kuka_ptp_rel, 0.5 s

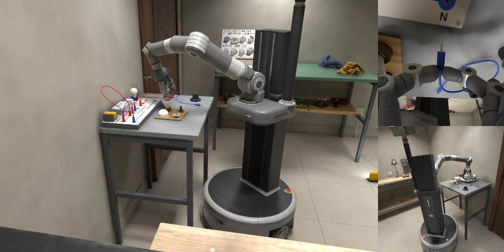R joints 7 55 -74 91 6 105 11, 339 -420 873, -26 17 -95, -65 -76 5, 4, tips 0 -15 158, 30 95 176, 0 12 160, -30 94 176. Torso joints 606. Base. Camera 1254 1045 1396, -54 -74 -39, -80 59 -1

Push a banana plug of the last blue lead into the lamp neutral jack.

PTP_REL {A1 0.33, A2 3.72, A3 -0.32, A4 0.55, A5 4.17, A6 -1.05, A7 5.93}
GRIP(0.0)
SET_thumb({thumb_x 0.0, thumb_y -1.9, thumb_z 0.6})
SET_middle({middle_x 0.0, middle_y 4.4, middle_z 2.8})
SET_ring({ring_x 0.0, ring_y -1.2, ring_z 0.6})
